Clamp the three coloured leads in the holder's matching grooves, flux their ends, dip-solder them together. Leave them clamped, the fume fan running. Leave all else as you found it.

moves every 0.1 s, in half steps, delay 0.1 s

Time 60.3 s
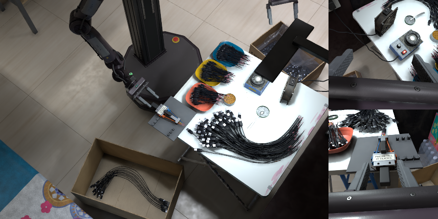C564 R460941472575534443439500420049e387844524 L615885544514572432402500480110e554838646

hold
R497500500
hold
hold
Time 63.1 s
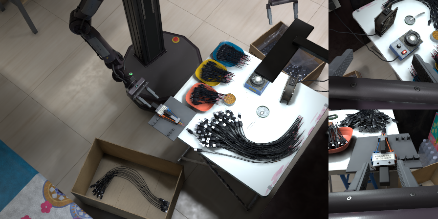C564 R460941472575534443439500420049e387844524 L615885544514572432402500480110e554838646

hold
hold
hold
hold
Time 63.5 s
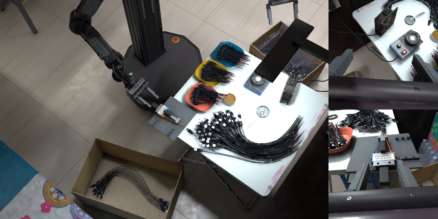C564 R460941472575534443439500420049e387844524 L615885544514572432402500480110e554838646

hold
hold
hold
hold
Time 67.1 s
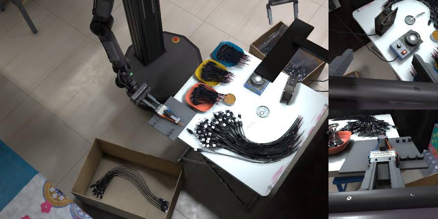C564 R463946469578521441439500421021e403854528 L615885544514572432402500480110e554838646

R503432500507496511500e393434445
R506422502508494512500
R514418501510492516500
R527418501509490520500
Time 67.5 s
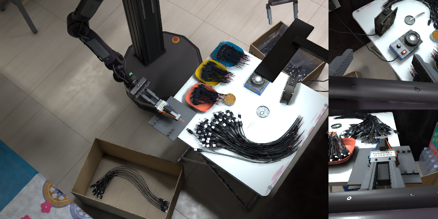C564 R465928469576536447443498418021e381837514 L614885544514572432402500480110e554838646

R542426505511486524500
R554438509512484527500
R559446509509484527500
R565452508508484529500
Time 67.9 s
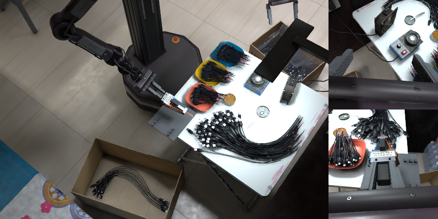C564 R475916471572554457453494412021e375821500 L615885544514572432402500480110e554838646

R568456508509482530500
R571458508510482529500
R572458506510484529500
R576460507509484530500
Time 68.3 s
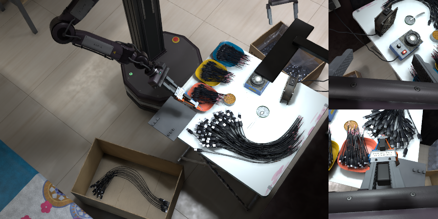C564 R490907472562573470466491406021e380819492 L615885544514572432402500480110e554838646

R578462508509484530500
R581464508509484530500
R583468507509482530500
R586470507509482530500
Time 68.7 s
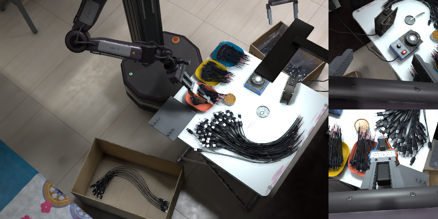C564 R509900474546587482481490402021e399831486 L615885544514572432402500480110e554838646

R589472507511484532500
R593474512511484532500e683510469
R593478515511482532500e681468462
R587480513510484529500e667438467
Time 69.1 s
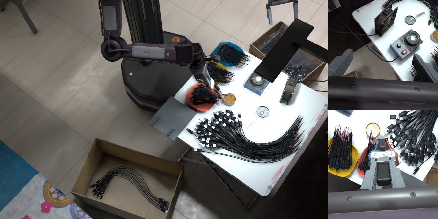C564 R529895476526596494495495400021e437834480 L615885544514572432402500480110e554838646

R578482511509486525500e647426482
R563484507505488519500e621428496
R542488502503492512500e586444504
R522492502502496507500e551464507
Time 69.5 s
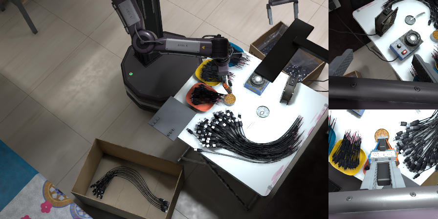C564 R545892478509600500505500400021e463819478 L615885544514572432402500480110e554838646

R507496501
hold
hold
hold
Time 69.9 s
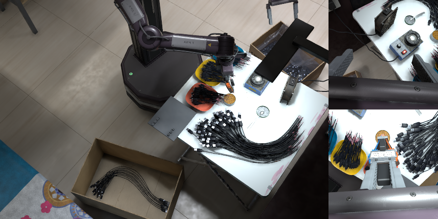C564 R545892477509600500505500400021e466817479 L615885544514572432402500480110e553838646

hold
hold
hold
hold
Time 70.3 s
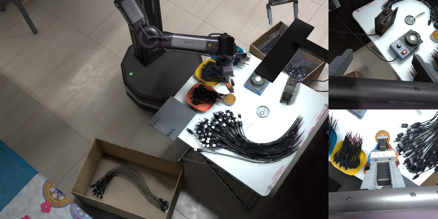C564 R545892478509600500505500400021e466817479 L615885544514572432402500480110e554838646

hold
hold
hold
hold
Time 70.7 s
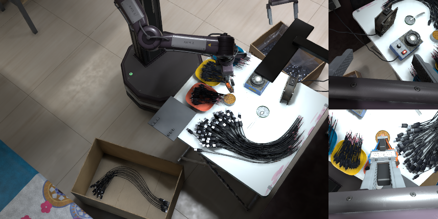C564 R545892478509600500505500400021e466818479 L615885544514572432402500480110e554838646

hold
hold
hold
hold
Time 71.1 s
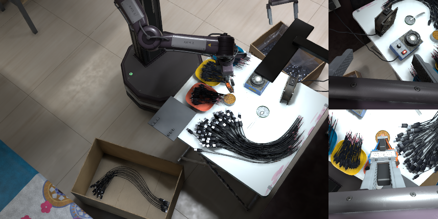C564 R545892478509600500505500400021e466818479 L615885544514572432402500480110e554838646

hold
hold
hold
hold
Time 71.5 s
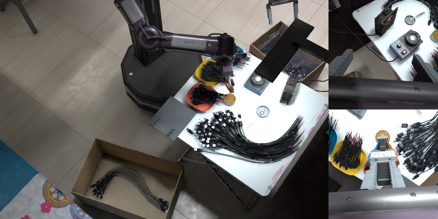C564 R545892478509600500505500400021e466818479 L615885544514572432402500480110e554838646

hold
hold
hold
hold
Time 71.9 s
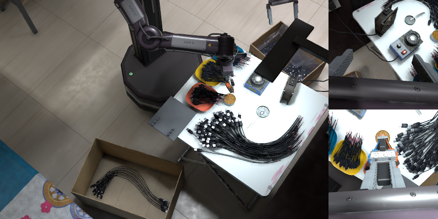C564 R545892478509600500505500400021e466818479 L615885544514572432402500480110e554838646

hold
hold
hold
hold
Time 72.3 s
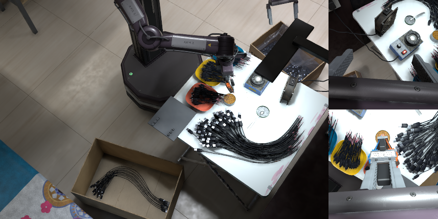C564 R545892478509600500505500400021e466818479 L615885544514572432402500480110e554838646

hold
hold
hold
hold
